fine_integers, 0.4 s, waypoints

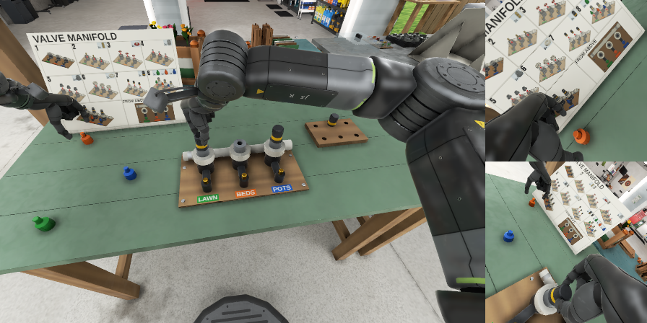R 504 59 132, 0 0 -100, 86 52 0, 11, tips 15 28 124, 15 65 125, 6 44 65, -10 41 58, -22 41 52. L 664 458 64, 0 0 -100, -98 20 0, 45, tips 16 -6 125, 15 -88 125, 7 -43 74, -10 -40 66, -21 -40 59. Base. Head -6 41. Camera 140 -6 443, 66 -8 -75, -10 -100 1
50424,5891,13240,-15415,-27364,-29,1074,1508,2845,12415,1540,6472,12543,634,4366,6498,-969,4099,5752,-2158,4104,5190,66412,45752,6355,-19832,24339,19,4461,1552,-606,12458,1504,-8787,12537,664,-4347,7393,-971,-4005,6580,-2145,-3954,5909,0,0,0,-996,7197

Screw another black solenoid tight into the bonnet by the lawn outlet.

50431,5895,13331,-24015,-20265,-14,0,1822,5439,11448,2026,3749,11456,635,4466,6313,-1066,4211,5615,-2164,4213,5035,66402,45739,6358,-19829,24338,25,4448,1525,-539,12456,1456,-8792,12536,665,-4348,7404,-971,-4006,6592,-2122,-3949,5848,14,1,-4,-996,7193
